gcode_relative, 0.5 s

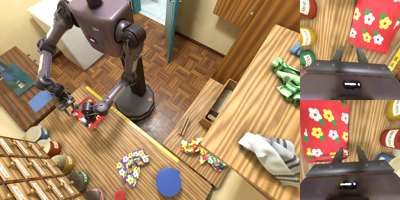R 542 -80 949, 30 20 -93, 95 -1 31, 42. L 543 87 947, 30 -21 -93, -95 0 -30, 43. Base. Camera 548 604 1879, -35 -23 -91, -49 87 -4

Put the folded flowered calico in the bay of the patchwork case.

T1 G91 G1 X-0.2 Y0.9 Z0.2
T2 G91 G1 X-0.2 Y0.9 Z0.0
M100 (base) 14.8 47.2 -7.8
